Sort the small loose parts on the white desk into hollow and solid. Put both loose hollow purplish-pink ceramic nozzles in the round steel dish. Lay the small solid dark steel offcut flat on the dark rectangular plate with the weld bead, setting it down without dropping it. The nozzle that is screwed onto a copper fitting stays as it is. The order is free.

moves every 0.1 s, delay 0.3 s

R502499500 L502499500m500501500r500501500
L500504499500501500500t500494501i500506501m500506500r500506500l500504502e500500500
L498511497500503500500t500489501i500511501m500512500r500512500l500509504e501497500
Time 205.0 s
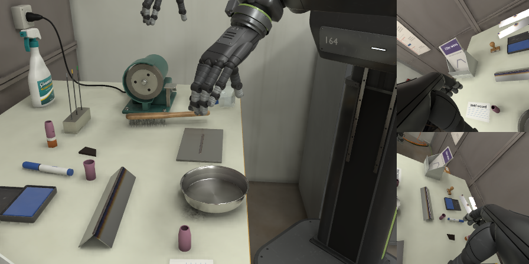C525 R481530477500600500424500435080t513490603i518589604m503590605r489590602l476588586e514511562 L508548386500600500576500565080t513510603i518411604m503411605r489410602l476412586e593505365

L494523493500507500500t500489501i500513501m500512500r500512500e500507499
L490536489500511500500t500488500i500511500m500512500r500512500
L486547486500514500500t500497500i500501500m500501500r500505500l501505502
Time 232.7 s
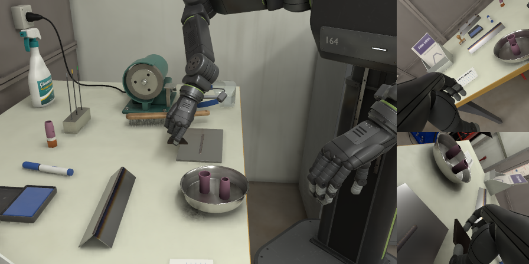C525 R490608458467594506482500402015t514520591i514558592m505538553r491536547l482535543e503531546 L553577364500600500599500514049t513492605i518430605m503430605r490429602l477427592e648515352

R502516502t500517493i503484492r500501500e516526506
R501510501500500500500e511517503
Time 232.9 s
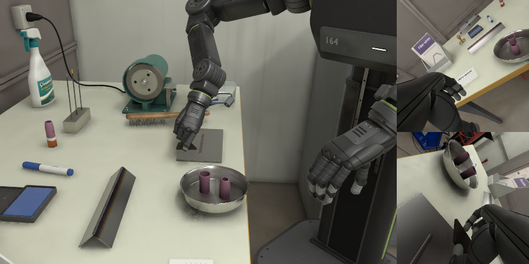C525 R493610458467594506483500401015t514520591i514558592m505538553r491536547l482535543e507539548 L553577364500600500599500514049t513492605i518430605m503430605r490429602l477427592e648515352

hold
hold
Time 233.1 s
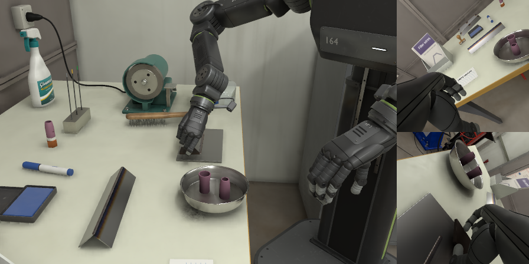C525 R494614459468595506483500401015t514520591i515558592m505538553r491536547l482535543e510543549 L553576364500600500599500514049t513492605i518430605m503430605r490429602l477427592e648515352

hold
hold
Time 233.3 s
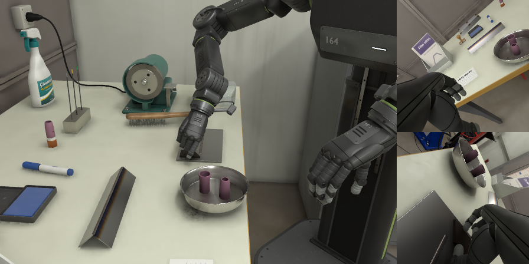C525 R494615459468595505483500401015t513520591i516558592m505538553r491536547l482535543e511545549 L553577364500600500599500514049t513492605i518430605m503430605r490429602l477427592e648515352

R501501501t502516493i501485493
R501500501t501507498i500493498
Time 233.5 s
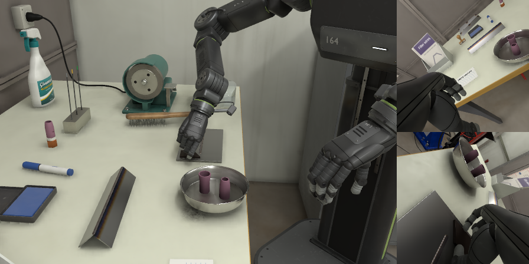C525 R494615459468594505483500401015t513520591i516558592m505538553r491536547l482535543e511545550 L553577364500600500599500514049t513492605i518430605m503430605r490429602l477427592e648515352

Rt500499500i501500500
R500500501i501501500
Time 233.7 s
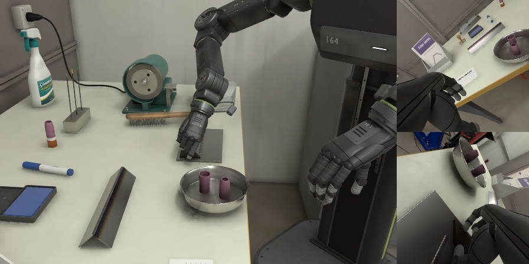C525 R494615459468594505483500401015t513520591i515558592m505538553r491536547l482535543e511546550 L553577364500600500599500514049t513492605i518430605m503430605r490429602l477427592e648515352

Rt500498500i501502500
R500499501t500497500i500503500
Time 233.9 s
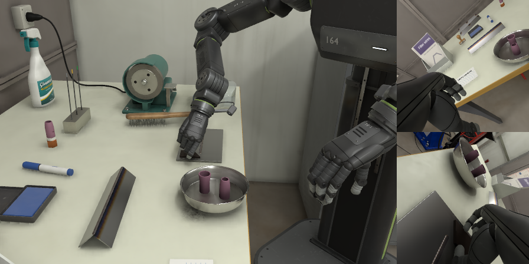C525 R494615459468595506483500401016t512519591i516559591m505538553r491536547l482535543e511545550 L553577364500600500599500514049t513492605i518430605m503430605r490429602l477427592e648515352

R500494501t500495500i500505500
R501486500t500492500i498511500m500499504r500498502l501498502
R501474500499500497500t498493500i497508500m500498506r500499503l500498505
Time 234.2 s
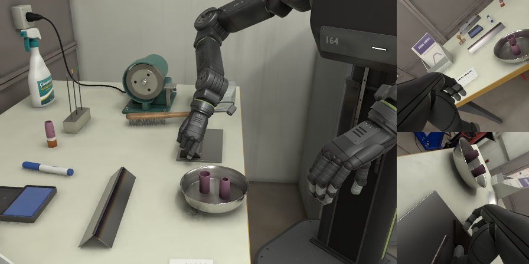C525 R494615459468595506483500401018t512518591i516560591m505538553r491536547l482535543e511545550 L553577364500600500599500514049t513492605i518430605m503430605r490429602l477427592e648515352

R499463500499500494500t500496500m500498506r500498506l500499503
R493452500498500490500i499500500m500500505r500499504l500500502
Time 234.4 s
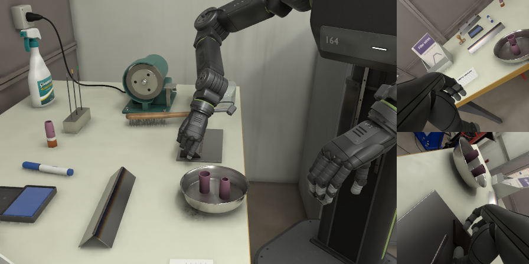C525 R494615459468595506483500401022t512516591i516563591m505538553r491536547l482535543e511545550 L553577364500600500599500514049t513492605i518430605m503430605r490429602l477427592e648515352

R487445499498500487500m500500504r500500502l501500501
R481445498497500486500t501500500r500500502
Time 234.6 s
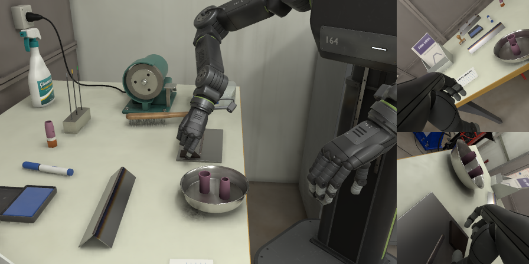C525 R494611459469595505483500401029t511511591i514569591m505536557r491535549l482533546e510542551 L553577364500600500599500514049t513492605i518430605m503430605r490429602l477427592e648515352

R478449498497500486500l500500501
R480461498497500489500r500499502l500500501e492473499
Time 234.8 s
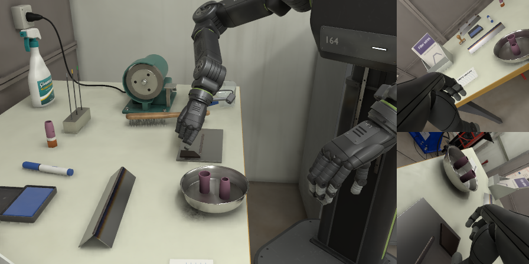C525 R492601459476597504483500401030t512510591i513569591m505536561r491534552l482533547e509536552 L553577364500600500599500514049t513492605i518430605m503430605r490429602l477427592e648515352

R485472498498500491500r500500502l500500501e489469494
R489482499l500500501e489467494
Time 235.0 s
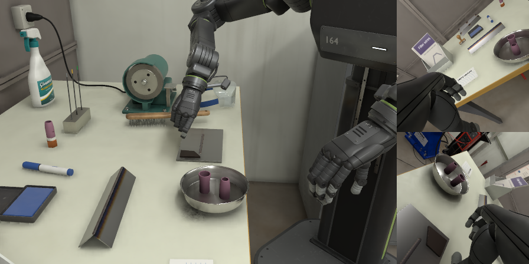C525 R489593459483599503483500401029t513510591i513569591m505536562r491534554l482533548e508532553 L553577364500600500599500514049t513492605i518430605m503430605r490429602l477427592e648515352

R492489501499501497500l500500501e493475496 L501499500
R495493502l500500501e496484497
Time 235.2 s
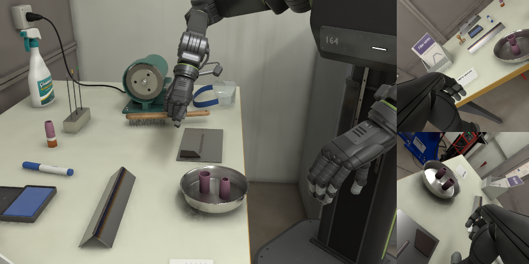C525 R487589458488599502484500401029t513510591i513568591m505536562r491534555l482533548e506528552 L553577364500600500599500514049t513492605i518430605m503430605r490429602l477427592e648515352

Rl501500501e499495499
hold
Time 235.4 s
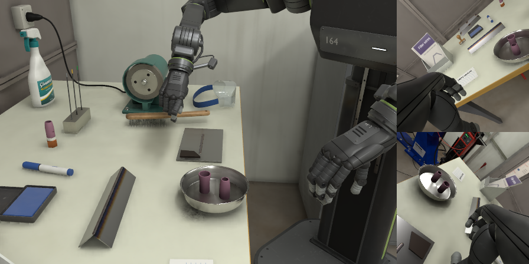C525 R485586458491600502484500401029t513510591i513568591m505536562r491534555l482533549e505523551 L553577364500600500599500514049t513492605i518430605m503430605r490429602l477427592e648515352

hold
hold
